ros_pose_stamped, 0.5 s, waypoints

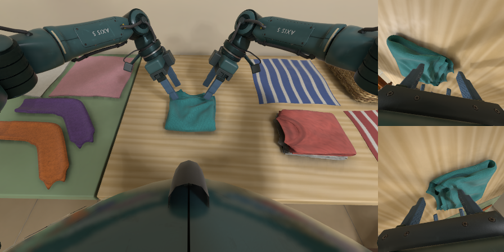R 559 -61 45, -17 47 -86, -98 4 21, 76. L 559 44 45, -19 -46 -87, 98 -4 -19, 76. Base. Head 0 52. Camera 105 0 428, 62 0 -79, 0 -100 0
right_pose: {position: {x: 0.5593, y: -0.0608, z: 0.0447}, orientation: {x: -0.650, y: 0.714, z: 0.239, w: 0.101}}
right_gripper: {position: 0.0757}
left_pose: {position: {x: 0.5592, y: 0.0440, z: 0.0446}, orientation: {x: 0.681, y: 0.686, z: -0.238, w: 0.099}}
left_gripper: {position: 0.0757}
base: {forward: 0.0000, left: 0.0000, turn_left: 0.000}
head: {pan: -0.001, tilt: 0.906}

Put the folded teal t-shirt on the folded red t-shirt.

right_pose: {position: {x: 0.5581, y: -0.0606, z: 0.0417}, orientation: {x: -0.648, y: 0.716, z: 0.245, w: 0.089}}
left_pose: {position: {x: 0.5574, y: 0.0438, z: 0.0416}, orientation: {x: 0.679, y: 0.689, z: -0.240, w: 0.084}}
base: {forward: -0.0001, left: 0.0000, turn_left: 0.000}
head: {pan: 0.001, tilt: 0.906}
